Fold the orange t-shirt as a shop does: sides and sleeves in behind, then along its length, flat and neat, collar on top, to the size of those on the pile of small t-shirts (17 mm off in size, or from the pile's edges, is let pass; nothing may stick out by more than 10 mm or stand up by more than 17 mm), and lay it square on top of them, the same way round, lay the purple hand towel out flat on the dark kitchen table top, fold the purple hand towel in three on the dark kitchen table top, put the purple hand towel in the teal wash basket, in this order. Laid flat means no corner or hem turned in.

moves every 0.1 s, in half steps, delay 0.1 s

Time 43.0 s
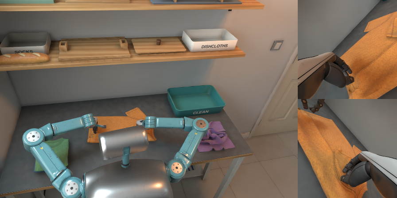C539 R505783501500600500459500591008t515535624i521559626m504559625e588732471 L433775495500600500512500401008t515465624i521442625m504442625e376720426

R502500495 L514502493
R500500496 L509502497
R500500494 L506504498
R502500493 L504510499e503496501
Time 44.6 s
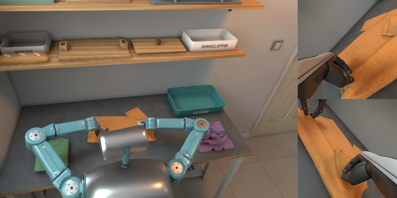C539 R505783499500600500459500591001t515539624i521556625m504555625e589732470 L436779494500600500512500401008t515465624i521442625m504442625e378720429

L500506500
L500514500
L500516500
L500512500
L500508500
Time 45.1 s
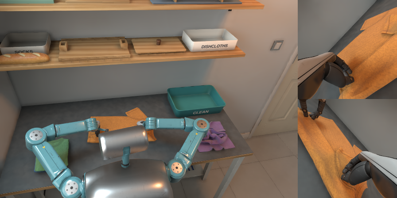C539 R505783499500600500459500591001t515539624i521556625m504555625e589732470 L436782494500600500512500401008t515465624i521442625m504442625e378721429

hold
R501500497 L501502497
R502500493t500499500 L502502493
R502500493 L501500491m500499500
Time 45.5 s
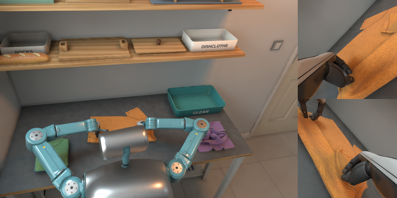C539 R505783499500600500459500591001t515539624i521556625m504555625e589732470 L436782494500600500512500401008t515465624i521441625m504442625e378722429

R502500493 L500500494
R502500493 L500500494
R502500493 L500500494
R502500495 L500500494
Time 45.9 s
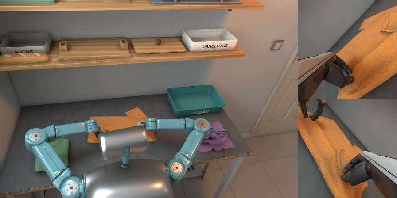C539 R506783497500600500459500591002t515538624i521556625m504555625e590732470 L436782492500600500512500401008t515465624i521441625m504441625e377722428

R502500495 L500500494
R502500493 L501500491
R502500493 L501500491
R502500493 L500500494
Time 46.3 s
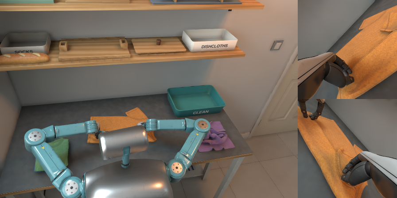C539 R506783496500600500459500591002t515538624i521556625m504555625e590732470 L436782490500600500512500401008t515465624i521441625m504441625e377722428

R502500493 L500502494
R502500493 L502502493
R502500495 L502500493
R502500495e503492497 L500500494
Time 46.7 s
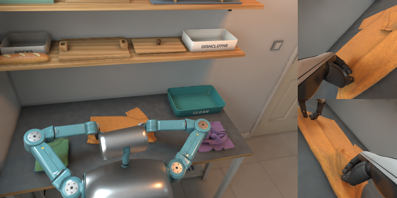C539 R507783494500600500459500591002t515538624i521556625m504555625e591732469 L436783489500600500512500401008t515465624i521441625m504441625e376722427

R502500493 L500500494m500501500
L500500496
hold
hold
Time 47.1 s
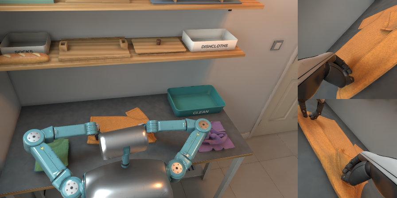C539 R507782493500600500459500591002t515538624i521556625m504555625e591731469 L436782488500600500512500401008t515465624i521441625m504442625e376722427

R501502497 L500500496
R502502493 L500500494
R502500493 L499500492
R502500493 L499500492
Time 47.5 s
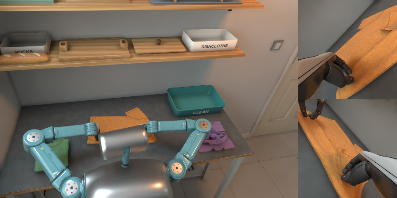C539 R507783493500600500459500591002t515538624i521556625m504555625e591731469 L436782487500600500512500401008t515465624i521441625m504442625e375722427

R502500493 L500500494
R502500493 L500500494
R500494496 L500496496e501492497
R500488500 L501488497e500488496
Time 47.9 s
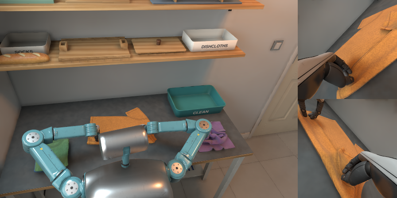C539 R507783491500600500459500591002t515538624i521556625m504555625e592731468 L436782486500600500512500401008t515465624i521441625m504442625e375722426

R500476500 L500474500e502484495
R499464503t500497500i500502500m500503500 L499464503
R496460512500498500500 L493462511
R494464524500496500500m500503500 L487464522
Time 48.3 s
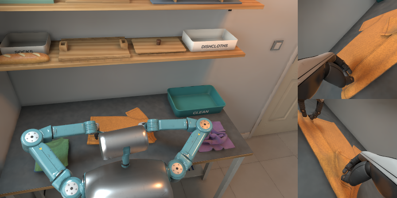C539 R507776492500600500459500591006t515536624i521557625m504557625e591728468 L436775486500600500512500401008t515465624i521441625m504442625e375718424

R494466530500496500500 L485466529
R494466530500496500500 L487466528
R492466531500496500500 L487466528
R491466529500496500500 L486468526
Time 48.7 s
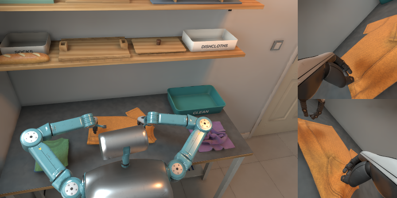C539 R506768499500600500456500590008t515536624i521558625m504559625e590726468 L433768492500600500512500401008t515465624i521441625m504442625e376716424

R495478517 L491480516
R500494504500498500500
hold
L500500500
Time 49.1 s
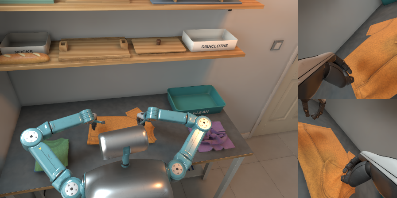C539 R505765501500600500454500589008t515536624i521558625m504559625e589725468 L431765494500600500512500401008t515465624i521441625m504442625e376716424

R500500500
hold
R498500511t500493500i500507500m500506500 L498500507t500506500i500495500m500494500
R494500530500498500500t500491500i500509500m500508500 L495500521t500508500i500492500m500491500
R491502546500496500500 L492502535t500507500e510498511
R491500557500494500500e481498511 L490502542
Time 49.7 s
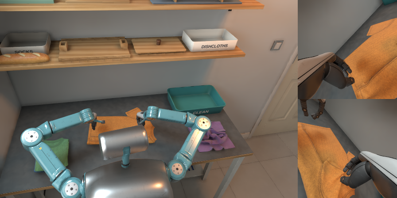C539 R504765505500600500454500589021t515529624i521565625m504565625e587726470 L431765497500600500512500401020t515471624i521436625m504435625e377716426

R491500563500494500500 L489498545m500499500
R490498570502494499500 L488500547
R487500575502494499500 L487500552
R486500578501492502500 L488502554
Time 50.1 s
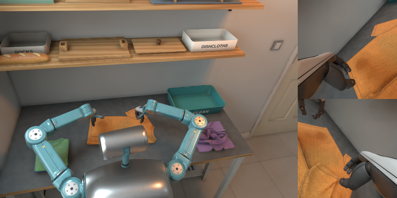C539 R502765519500600500450501586025t515527624i521567625m504567625e581726473 L428765507500600499512499401024t515473624i521434625m504433625e381717430

R487500580501492502500 L488500555
R487500580503492501500 L488500554e526502524
R487500580502492499500 L487500552
R488502577502492499500 L488500549
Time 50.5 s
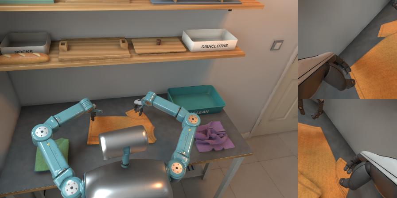C539 R499765536500600500444500583025t515527624i521567625m504567625e571728478 L425765519500600499512499401024t515473624i521434625m504433625e386719436

R489506574502494499500 L489510547
R490512570502496499500e442508515 L490520542
R491520561501496502500e445510512 L492526537
R493532556501496502500 L493532532
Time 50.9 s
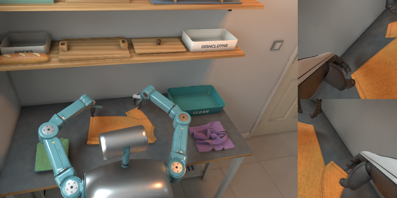C539 R496767551500600499441501580025t515527624i521567625m504567625e558731482 L423768528500600499512499401024t515473624i521434625m504433625e391723441

R495536549502496499500 L495534527
R494538541 L494532524
R496526529 L497520516
R499512513 L498508505
